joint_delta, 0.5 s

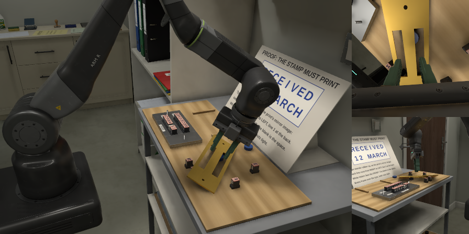R joints 13 47 77 14 75 -60, 521 -117 70, -25 29 -92, 62 -69 -39, 33. Torso joints 485. Base. Camera 108 -727 554, 36 81 -46, 91 -41 0

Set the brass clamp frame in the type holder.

R496508513501477498500 B500500500
